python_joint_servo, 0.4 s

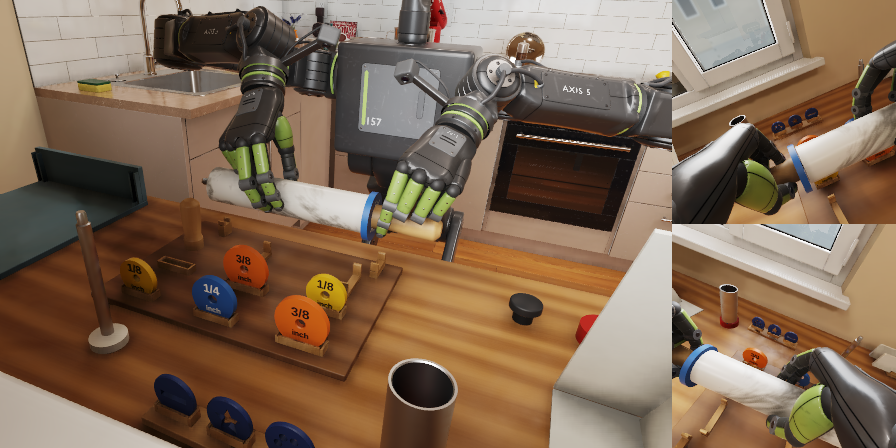R joints 104 31 -90 97 74 -66 78, 556 -26 147, 0 34 -94, 100 0 0, 41, tips 15 20 124, 24 76 126, 7 77 126, -10 43 56, -22 41 51. L joints 96 49 -86 111 57 -60 77, 558 119 133, 21 -33 -92, -98 -1 -22, 4, tips 15 -33 124, 16 -58 125, 7 -45 63, -10 -44 56, -22 -41 51. Torso joints 327. Camera 1047 240 378, -84 -32 -44, -38 93 4
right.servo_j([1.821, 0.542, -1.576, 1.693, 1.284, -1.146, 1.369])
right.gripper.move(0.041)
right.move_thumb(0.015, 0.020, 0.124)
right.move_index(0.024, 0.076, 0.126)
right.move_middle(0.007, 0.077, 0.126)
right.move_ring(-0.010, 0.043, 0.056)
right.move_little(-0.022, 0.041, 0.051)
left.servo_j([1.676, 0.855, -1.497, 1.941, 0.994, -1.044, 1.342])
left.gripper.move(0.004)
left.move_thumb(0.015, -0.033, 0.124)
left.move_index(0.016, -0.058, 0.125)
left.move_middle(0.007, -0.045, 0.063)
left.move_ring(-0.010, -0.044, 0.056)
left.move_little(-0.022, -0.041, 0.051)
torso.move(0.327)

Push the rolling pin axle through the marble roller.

right.servo_j([1.751, 0.591, -1.609, 1.846, 1.162, -1.124, 1.490])
right.gripper.move(0.027)
right.move_thumb(0.019, 0.052, 0.114)
right.move_index(0.022, 0.060, 0.122)
right.move_middle(0.006, 0.061, 0.121)
right.move_little(-0.021, 0.041, 0.051)
left.servo_j([1.595, 0.906, -1.545, 2.069, 0.846, -1.029, 1.478])
left.gripper.move(0.000)
left.move_thumb(0.017, -0.047, 0.119)
left.move_index(0.017, -0.048, 0.122)
left.move_ring(-0.010, -0.043, 0.056)
left.move_little(-0.021, -0.041, 0.051)
